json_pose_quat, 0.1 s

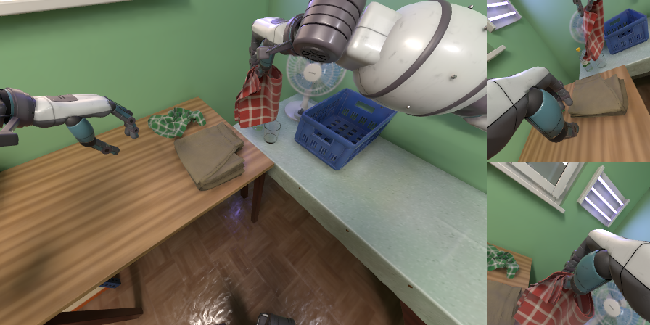R 736 -38 1162, 44 16 -88, 83 30 47, 0, tips 22 44 154, 30 64 155, 4 64 155. L 548 327 1057, 15 -8 -99, -85 49 -17, 40, tips 22 -28 153, 30 -88 154, 6 -88 155. Base. Head 0 52. Camera 213 1 1384, 62 0 -78, 0 -100 0
{"right": {"position": [0.736, -0.038, 1.162], "rotation": [0.139, 0.557, 0.795, 0.197], "gripper": 0.000, "thumb": [0.022, 0.044, 0.154], "index": [0.030, 0.064, 0.155], "middle": [0.004, 0.064, 0.155]}, "left": {"position": [0.548, 0.327, 1.057], "rotation": [0.045, -0.499, 0.862, -0.072], "gripper": 0.040, "thumb": [0.022, -0.028, 0.153], "index": [0.030, -0.088, 0.154], "middle": [0.006, -0.088, 0.155]}, "base": [0.000, 0.000, 0.000], "head": [0.001, 0.899]}

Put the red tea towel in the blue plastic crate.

{"right": {"position": [0.735, -0.039, 1.162], "thumb": [0.026, 0.085, 0.136], "index": [0.028, 0.040, 0.143], "middle": [0.007, 0.051, 0.148]}, "left": {"rotation": [0.046, -0.499, 0.862, -0.074], "index": [0.030, -0.088, 0.155]}, "base": [0.034, -0.003, -0.116]}
